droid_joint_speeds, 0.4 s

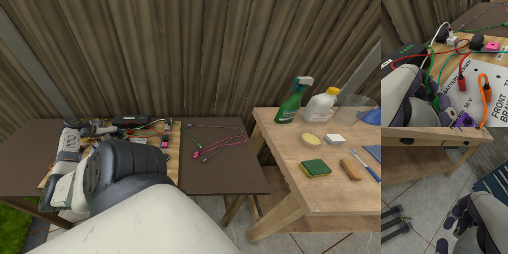R joints -46 70 68 124 79 -79 16, 394 -472 1091, -1 0 -100, 100 0 -1, 6, tips 18 32 106, 18 62 108, 7 44 74, -10 40 66, -22 39 59. L joints -42 30 86 64 95 -90 -56, 47 687 853, 27 -36 -89, -92 -37 -13, 0, tips 27 -50 99, 19 -56 108, 7 -45 61, -10 -43 56, -22 -42 50. Torso joints 731. Base. Head 58 43. Camera 95 68 1447, 38 62 -69, 85 -52 0

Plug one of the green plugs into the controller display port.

[0.00, -0.01, 0.00, 0.00, 0.00, 0.00, 0.00, 0.93, 0.000, 0.000, 0.000, 0.000, 0.000, 0.000, 0.000, 0.000, 0.000, 0.000, 0.000, 0.000, 0.000, 0.000, 0.000, 0.00, 0.00, 0.00, 0.00, 0.00, 0.00, 0.00, 1.00, 0.001, -0.005, -0.003, 0.001, 0.008, -0.003, 0.000, 0.000, 0.000, 0.000, 0.000, 0.000, 0.000, 0.000, 0.000, 0.000, 0.000, 0.000, 0.000, 0.00, 0.00]
